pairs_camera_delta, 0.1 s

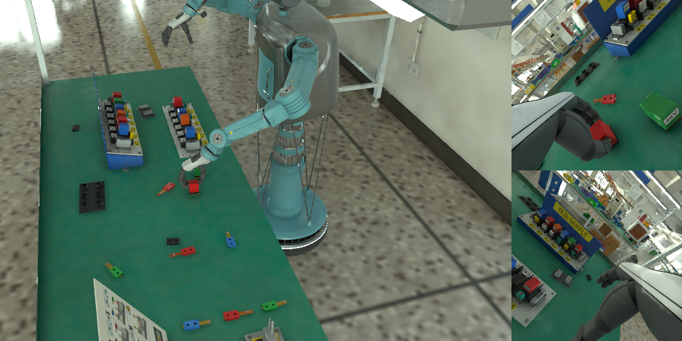R -348 -576 2323, -3 81 59, -95 16 -26, 96, tips 15 -11 123, 21 104 124, 4 105 125. L -228 46 1887, -3 80 59, 98 -10 19, 31, tips 15 -25 124, 21 -70 125, 4 -70 125. Base. Camera 1993, 3 -81 -59

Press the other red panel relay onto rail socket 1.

R: thumb thumb_x=-1 thumb_y=-1 thumb_z=+0 middle middle_x=+0 middle_y=+1 middle_z=+0 | L: position x=+0 y=-18 z=-11 rotation rx=-0.5 ry=-0.1 rz=+0.1 grip=-15 thumb thumb_x=+2 thumb_y=-20 thumb_z=-5 index index_x=-1 index_y=+13 index_z=-3 middle middle_x=+1 middle_y=+8 middle_z=-2 | base forward=+0 left=+0 turn_left=+0.0
